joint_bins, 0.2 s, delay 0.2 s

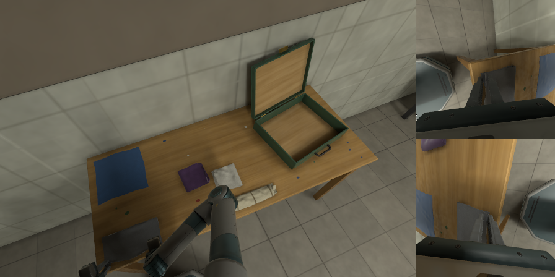R joints 55 23 -109 133 18 -98 23, 393 -50 25, 45 6 -89, -89 2 -45, 14. L joints 51 50 -106 140 11 -82 11, 392 198 25, 44 -8 -89, 90 1 44, 17. Torso joints 807. Base. Camera 156 -260 1168, 51 -17 -84, -37 -93 -4

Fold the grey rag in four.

133 130 136 131 151 130 125 40 138 131 132 130 156 132 122 40 129 128 128 128
